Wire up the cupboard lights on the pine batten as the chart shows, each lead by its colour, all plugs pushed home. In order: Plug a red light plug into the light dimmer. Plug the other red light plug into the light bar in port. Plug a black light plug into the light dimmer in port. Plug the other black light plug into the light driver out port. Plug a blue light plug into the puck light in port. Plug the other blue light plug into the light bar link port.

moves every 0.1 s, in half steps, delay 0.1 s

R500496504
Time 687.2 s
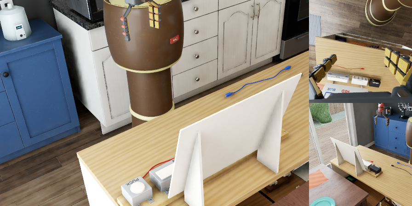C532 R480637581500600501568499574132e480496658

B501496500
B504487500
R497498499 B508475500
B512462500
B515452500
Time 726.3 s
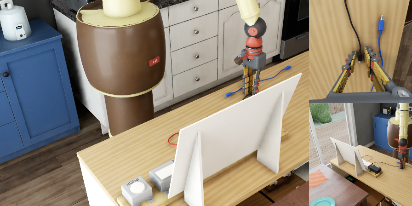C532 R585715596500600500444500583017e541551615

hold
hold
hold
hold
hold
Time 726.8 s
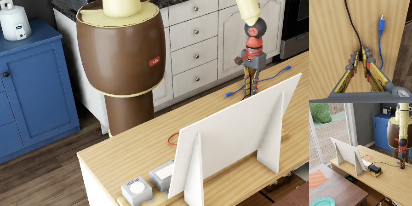C532 R586715596500600500444500583011e541551615

hold
hold
R496496500
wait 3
R491474487500506500500
R482454469500516500500
R471452445502536499500
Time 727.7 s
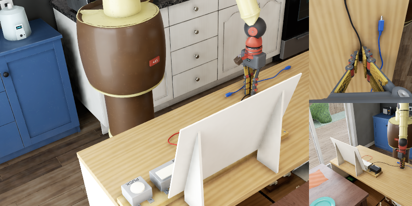C532 R585712595500600500447500585011e538547614

R459468429501556502500
R458482423501568502500
R463492429500570500500
R467498436500568500500
R466496439498568501500
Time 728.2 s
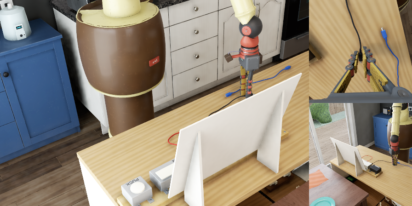C532 R576706576501600501498499600011e531545602

R466496439498570501500
R465496437500570500500
R463496434500568500500
R465496428498568501500
R469498424498566501500
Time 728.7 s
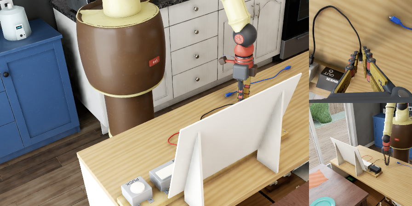C532 R567706559501600501559499581011e524546592

R475500421500558500500
R488502430499538498500
R500502449497518499500
R503500474498506501500
hold
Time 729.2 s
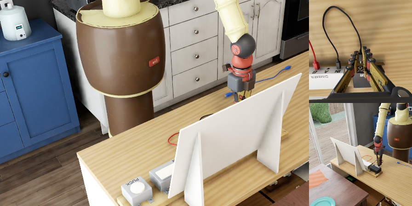C532 R564708541500600500584499554011e521551584

hold
hold
hold
hold
R499498498
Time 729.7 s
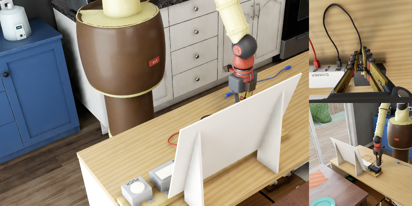C532 R564707542500600500584500554011e521551584

R502498495
R503498492
R505498491
R505496491
R505496491
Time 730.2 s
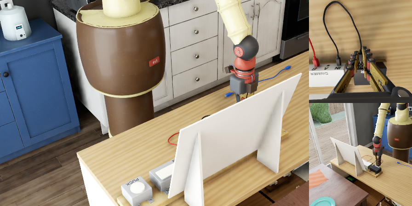C532 R566708540500600500584500554011e522552583

R503496492
R504496489
R506496486
R508494485
R509494482
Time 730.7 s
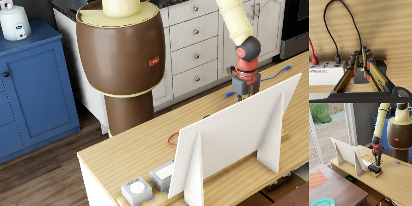C532 R566708538500600501584500554011e522554582

R510494480
R513494476
R512494479
R497496499497500499500
R497496499496500497500
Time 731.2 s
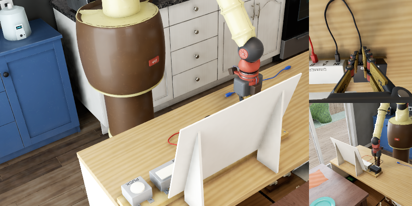C532 R567708537499600502584500555011e523555582

hold
hold
hold
hold
R498494501496502497500
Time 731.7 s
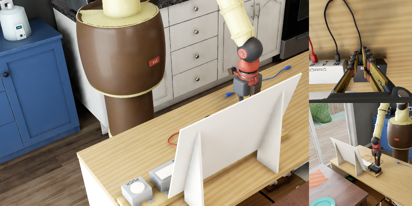C532 R567708537500600501584500555011e522554582

R496494502
hold
hold
R496494502500500500518
hold
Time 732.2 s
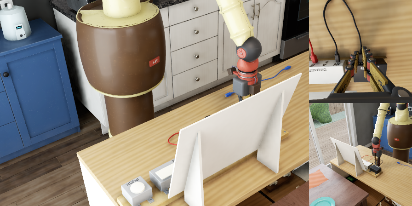C532 R567708537500600500584499554011e522553583

hold
hold
hold
hold
hold
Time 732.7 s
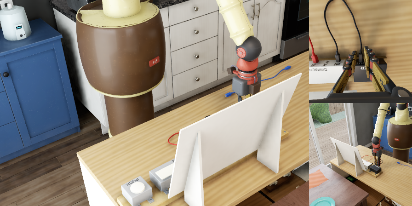C532 R567707538501600500584499554029e522553583

hold
R496484506
R491460518
R490446543500514500500
R489450577500538500500
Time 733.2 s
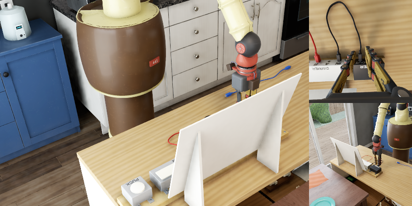C532 R566700544501600500588499548029e521546586

R490466594500558500500
R497482593501566502500
R498494583503570501500
R499498576502570499500
R496498573502570499500
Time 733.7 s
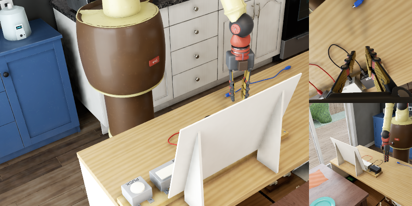C532 R565697567500600499599500488029e522537599

R496496573502570499500
R495498576502570499500
R498498577502570499500
R498502581502568499500
R500506582502564499500
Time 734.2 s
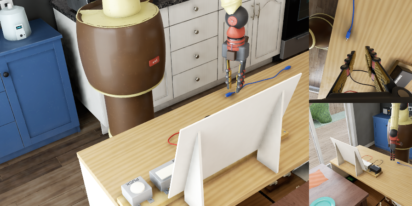C532 R565698588500600499573500431029e525533610

R496512578502552499500
R495518563502536499500
R496516542502522499500
R497508517
R497500504
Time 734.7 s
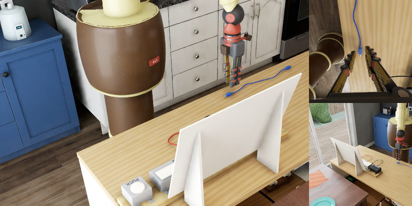C532 R564701599500600499554500416029e529534617

hold
hold
R497514499
R497534499
R497546499
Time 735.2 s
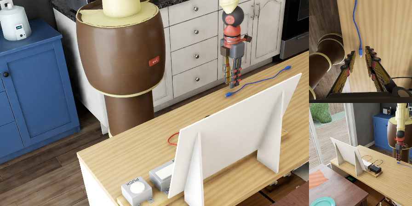C532 R564705599500600500554500416029e530538615

R499544498
R497534499
R496522502
R496510502
hold
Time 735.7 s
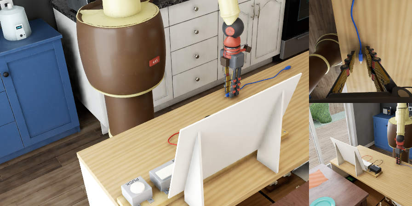C532 R564714599500600500554500416029e534545614

R497496499
R497496499500500500471
hold
hold
hold
hold
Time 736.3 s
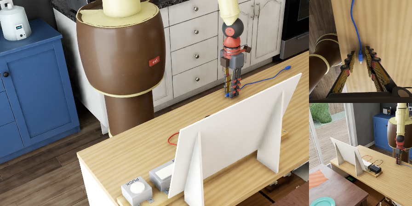C532 R564714599500600500554500416022e534545614

hold
hold
hold
hold
hold
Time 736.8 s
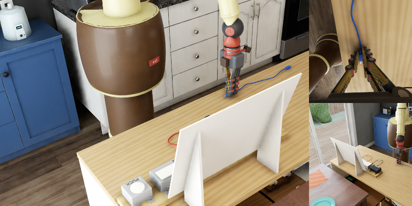C532 R564714599500600500554500416011e534545614

hold
hold
R492470497500498500500
R481444489500494500500
R457436467500488500500
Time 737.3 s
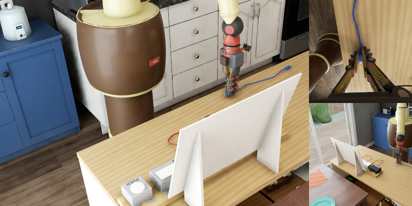C532 R563709598500600500556500417011e531540614

R429448446500482500500
R414468429502478499500
R409488424501476502500
R407498423499472503500
R406498426498468501500
